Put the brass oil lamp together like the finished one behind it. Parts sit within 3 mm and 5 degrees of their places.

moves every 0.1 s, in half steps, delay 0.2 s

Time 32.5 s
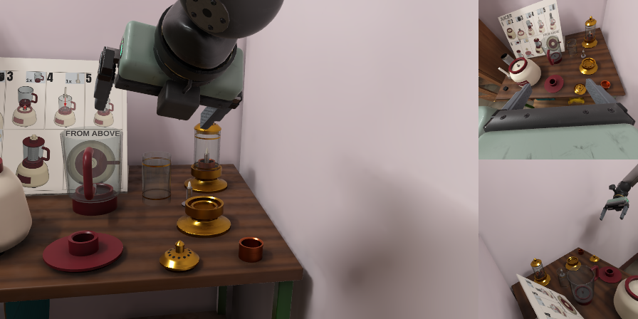C516 R476527380463555575593520531110e432437311

hold
R508512510496508499500
R520530523491518499500
R534550539488530497500
R548564551483540496500
R551572556482544495500
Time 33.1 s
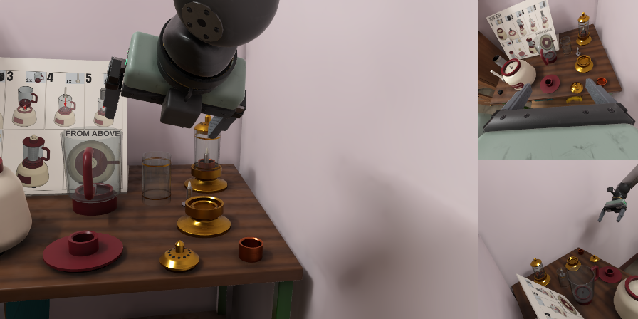C516 R480533385474560575596520517110e433438314

R553574557480546494500
R551574556479546496500
R551574556479546496460
R553576554480548494460
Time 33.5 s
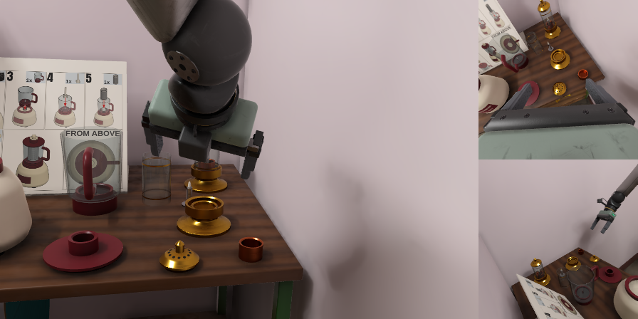C516 R493552399504573568596517477110e437443323

R553574554480548494460
R550576551479546496487
R547576548479546496500
R538566540483538493500
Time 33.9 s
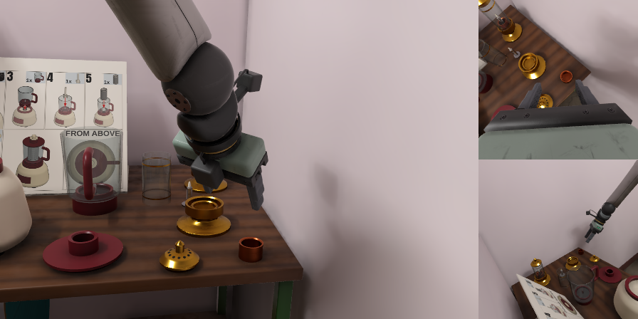C516 R503566409525581553585509447064e440453340

R526550529487528494500
R514532514492518497500
R504518508
R503510499
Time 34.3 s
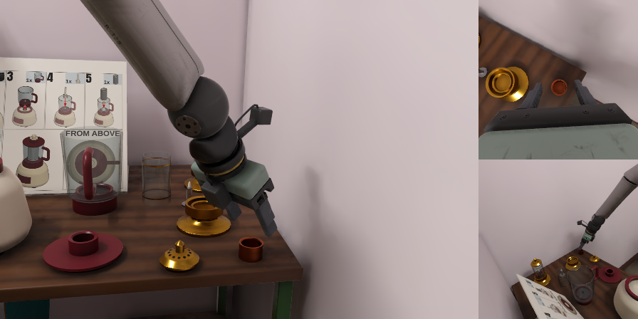C516 R509578416537585538571500429064e433463360

hold
hold
hold
hold
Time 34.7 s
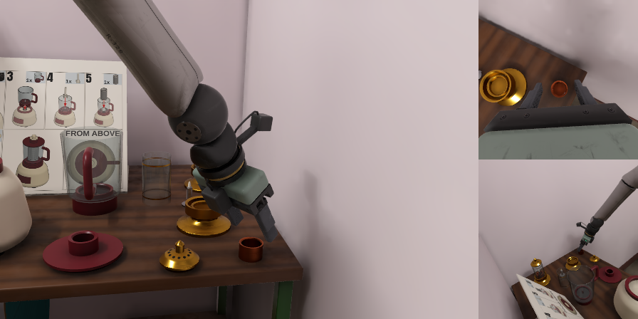C516 R509579415538585538571500429064e433464361

R500510500
R500520500
R500524500
R500522500
R501518498
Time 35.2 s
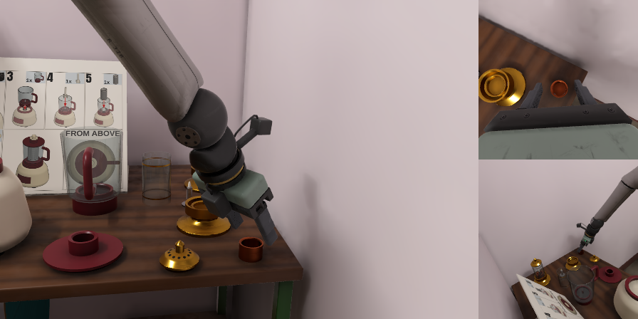C516 R509582415538585538571500429064e436466360

R499512502
R500506500
hold
hold
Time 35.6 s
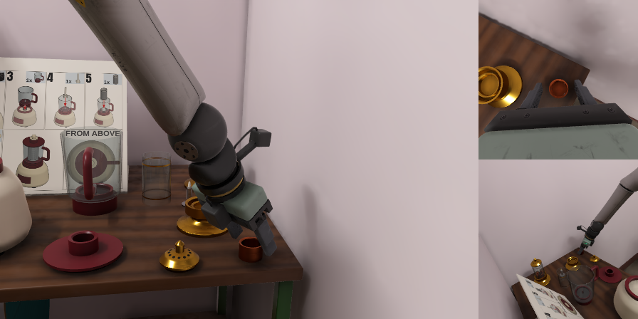C516 R509585415538585538571500429064e438468359

hold
R500500500500500500467
hold
hold
